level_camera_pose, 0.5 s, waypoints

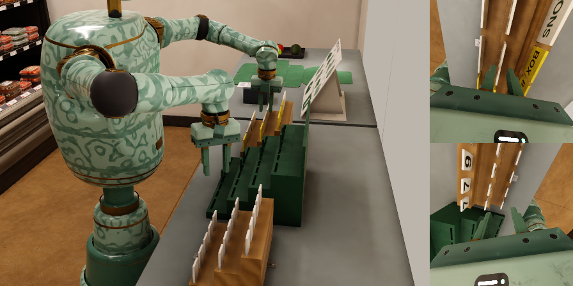R -4 559 1143, 0 100 1, -95 1 -32, 40. L 181 637 1808, 0 100 1, 98 0 -22, 24. Base. Camera 778, -1 39 92, 100 1 0
R499640536500600501405501468040 L545659702500600501598500478024 B500500500

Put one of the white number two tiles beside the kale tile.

R493670520500600500402500520024
